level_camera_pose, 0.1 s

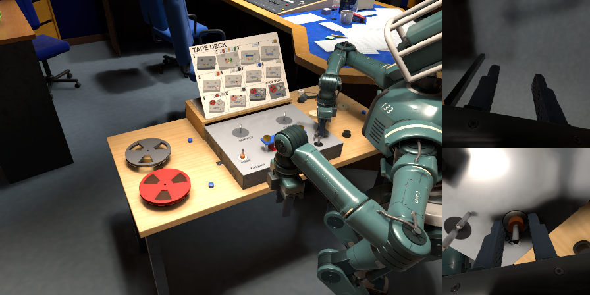R 381 754 1143, 0 100 0, 18 0 98, 30. L 150 660 644, 0 100 0, 24 0 -97, 41. Base. Camera 838, -1 59 81, 100 2 0
R595689536500600500518500598030 L538665411500600500524500403041 B500500500

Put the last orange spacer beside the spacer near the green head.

R595684536501600500518500598036
